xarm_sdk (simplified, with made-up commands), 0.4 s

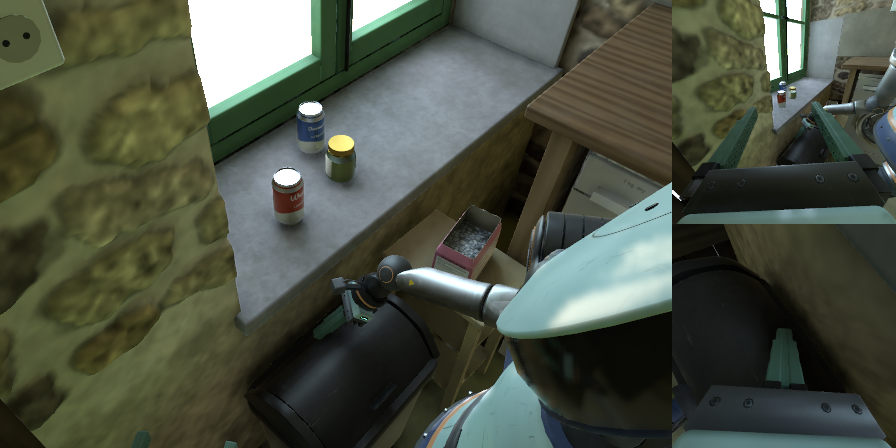R 401 -370 468, 56 29 -78, 47 -88 1, 0. L 384 69 927, 19 -98 -7, -98 -20 5, 80. Camera 182 227 1500, 21 -64 -74, -95 -32 2
right.set_servo_cartesian([401.3, -369.9, 468.4, 179.5, -39.0, 28.5])
right.set_gripper_position(0)
left.set_servo_cartesian([384.2, 69.3, 927.2, 144.4, -85.0, -43.1])
left.set_gripper_position(850)

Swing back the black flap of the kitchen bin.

right.set_servo_cartesian([395.6, -363.1, 436.0, 181.0, -29.4, 35.1])
left.set_servo_cartesian([384.3, 69.3, 926.9, 143.8, -85.0, -42.6])
